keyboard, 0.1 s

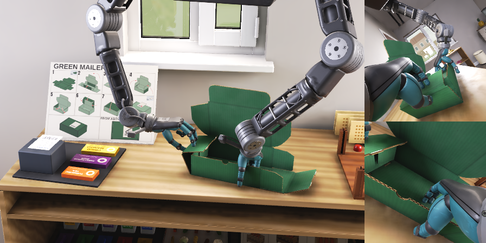R 206 849 1577, -12 99 1, 38 4 92, 61, tips 15 7 125, 23 79 125, 6 87 123, -10 40 65. L 25 785 1685, 64 76 -11, -75 65 14, 25, tips 15 -27 124, 23 -67 125, 6 -67 125, -10 -41 66. Base. Camera 867, 0 38 92, 100 -1 0

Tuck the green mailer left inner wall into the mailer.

R> x1 L> d7 r1 s2 i1 j1
